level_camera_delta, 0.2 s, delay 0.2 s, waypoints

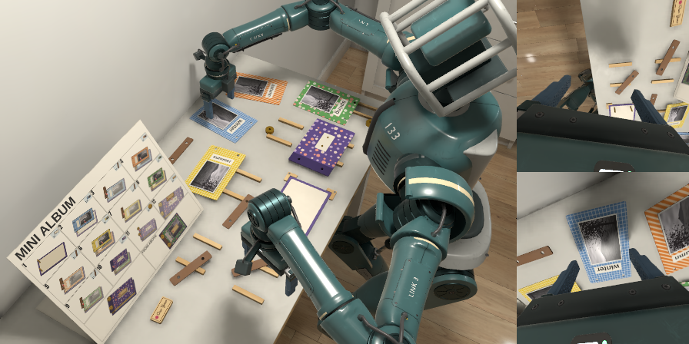R -117 1088 1149, 0 100 1, 57 0 82, 91. L 17 964 533, 1 100 -1, -68 1 73, 110. Base. Camera 1149, 0 77 63, 100 0 0

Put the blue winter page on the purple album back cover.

R506500502500499500500 L500500500 B500500500
